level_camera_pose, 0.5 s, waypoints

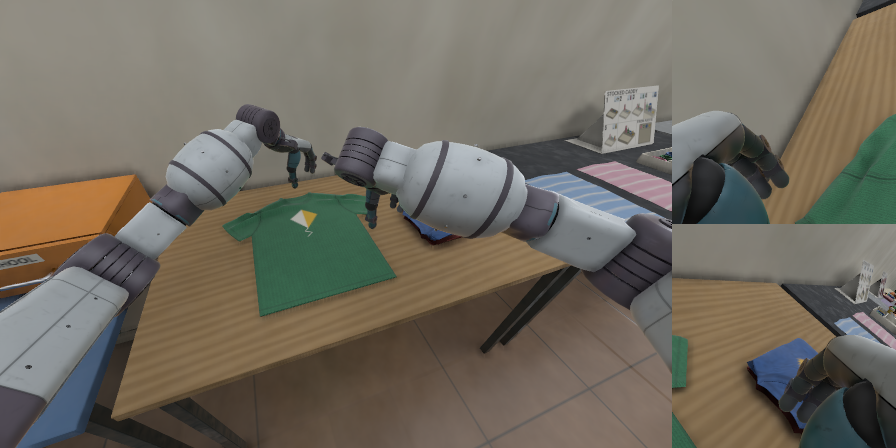R 131 399 521, 7 99 9, 73 -11 67, 77, tips 21 9 153, 30 106 154, 6 106 154. L -114 412 750, 5 99 10, -46 11 -88, 76, tips 21 -10 153, 30 -106 155, 6 -106 155. Base. Head 8 40. Camera 1337, 0 64 76, 100 0 0
R533600380507599509573489567077t500500500i500500500m500500500 L471603438505599510454511412076t500500500i500500500m500500500 B500500500 E500500

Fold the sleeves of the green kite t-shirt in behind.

R492603349503600503587496548077t501500500 L449606434504600503420505440076
